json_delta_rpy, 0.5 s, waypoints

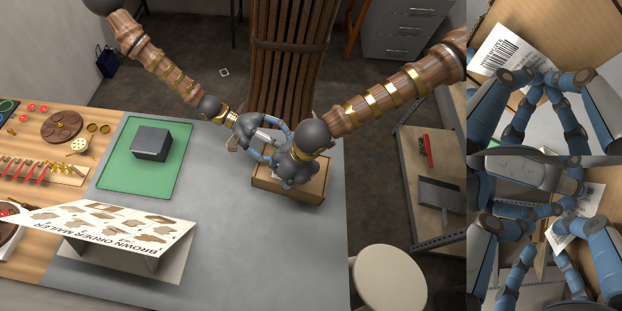R 592 14 136, 27 93 -24, -58 -5 -81, 44, tips 0 -30 179, 29 0 178, -1 34 179, -29 0 179. L 673 36 99, -13 -7 -99, 15 98 -9, 11, tips 0 15 178, 15 0 179, 0 -16 179, -14 1 178. Base. Camera 1058 -45 862, -49 -12 -86, -18 98 -4

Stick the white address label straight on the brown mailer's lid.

{"right": {"position": {"x": -31.0, "y": -10.8, "z": 2.9}, "rotation": {"roll": 0.1, "pitch": 0.0, "yaw": 0.0}, "grip": 0.21, "thumb": {"thumb_x": 0.0, "thumb_y": 0.6, "thumb_z": 0.1}, "index": {"index_x": 0.1, "index_y": 0.0, "index_z": -0.1}, "middle": {"middle_x": 0.4, "middle_y": -3.3, "middle_z": 0.3}, "ring": {"ring_x": -0.1, "ring_y": 0.1, "ring_z": 0.0}}, "left": {"position": {"x": -1.3, "y": 0.4, "z": -11.7}, "rotation": {"roll": -0.4, "pitch": 0.5, "yaw": 0.0}, "grip": 0.13, "thumb": {"thumb_x": 0.0, "thumb_y": 13.9, "thumb_z": 6.9}, "index": {"index_x": 0.3, "index_y": 0.0, "index_z": 0.2}, "middle": {"middle_x": -0.1, "middle_y": -0.3, "middle_z": 0.1}, "ring": {"ring_x": -15.5, "ring_y": -0.9, "ring_z": 7.0}}, "base": {"forward": 0.2, "left": 0.1, "turn_left": 0.0}}
